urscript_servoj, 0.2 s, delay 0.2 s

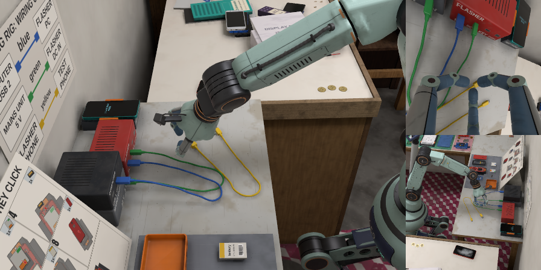R joints 2 1 105 -35 40 130, 530 -110 869, 38 -38 -84, -37 -90 25, 17, tips 0 -16 133, 14 8 132, -14 8 133. Torso joints 35. Camera 497 613 1535, -1 -74 -67, -100 7 -5
servoj([0.0351, 0.0259, 1.8400, -0.6063, 0.6942, 2.2656])
rq_move(225)
set_thumb([0.000, -0.016, 0.133])
set_index([0.014, 0.008, 0.132])
set_middle([-0.014, 0.008, 0.133])
set_torso([0.035])

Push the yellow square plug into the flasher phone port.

servoj([0.0217, 0.1045, 1.8160, -0.6568, 0.8804, 2.6606])
set_index([0.015, 0.009, 0.132])
